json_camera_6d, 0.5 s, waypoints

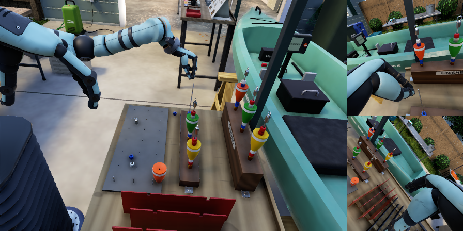R -153 -23 280, -8 77 63, 99 -3 16, 81, tips 13 -10 103, 18 89 104, 3 90 105. L 66 -145 824, 17 96 22, -88 25 -41, 0, tips 13 -33 105, 14 -43 105, 5 -37 60. Base. Camera 616, 7 -77 -63
{"right": {"position": [-0.153, -0.023, 0.280], "rotation": [-0.140, -0.636, 0.759, 0.987, -0.031, 0.156], "gripper": 0.081, "thumb": [0.013, -0.010, 0.103], "index": [0.018, 0.089, 0.104], "middle": [0.003, 0.090, 0.105]}, "left": {"position": [0.066, -0.145, 0.824], "rotation": [0.443, 0.120, -0.889, -0.880, 0.247, -0.405], "gripper": 0.000, "thumb": [0.013, -0.033, 0.105], "index": [0.014, -0.043, 0.105], "middle": [0.005, -0.037, 0.060]}, "base": [0.000, 0.000, 0.000]}

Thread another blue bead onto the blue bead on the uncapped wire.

{"right": {"position": [-0.153, -0.023, 0.280], "rotation": [-0.140, -0.635, 0.760, 0.987, -0.031, 0.156], "gripper": 0.081, "thumb": [0.013, -0.010, 0.103], "index": [0.018, 0.089, 0.104], "middle": [0.003, 0.090, 0.105]}, "left": {"position": [-0.013, -0.042, 0.977], "rotation": [0.680, 0.014, -0.733, -0.665, 0.432, -0.609], "gripper": 0.023, "thumb": [0.013, -0.015, 0.105], "index": [0.013, -0.064, 0.106], "middle": [0.005, -0.037, 0.062]}, "base": [0.000, 0.000, 0.000]}
